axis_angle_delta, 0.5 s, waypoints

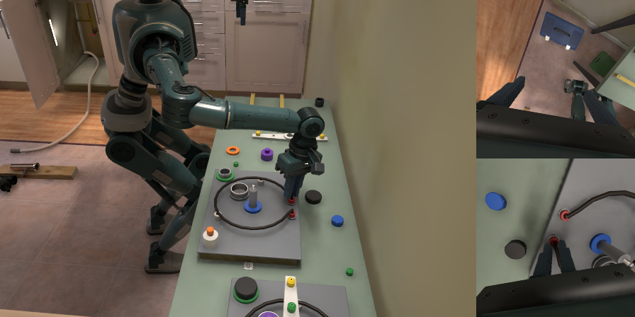R 366 -574 72, -13 -5 -99, -92 -37 14, 15. L 387 402 249, 0 0 -100, 0 -100 0, 110. Base. Camera 109 -1303 741, 12 80 -59, 99 -15 0

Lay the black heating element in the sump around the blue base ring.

right position: -0.2 -1.0 1.6; rotation: 0.09 -0.14 0.99 15.9; gripper: 4.6
left position: 0.0 0.0 0.0
base: 0.0 0.0 0.0
